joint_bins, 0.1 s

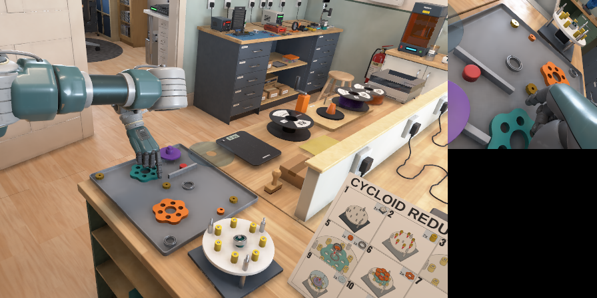R joints 83 7 -116 85 -101 100 -7, 473 -14 28, 0 0 -100, 0 -100 0, 72, tips 15 -12 123, 15 105 124, 6 43 74, -10 40 66, -21 39 59. Torso joints 774. Base. Camera -46 -775 659, 65 56 -51, 70 -70 12

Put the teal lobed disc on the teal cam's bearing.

127 128 127 127 127 127 128 190 128 128 128 128 128 128 128 128 128 128 128 128 128 128 128 128 128 128 128
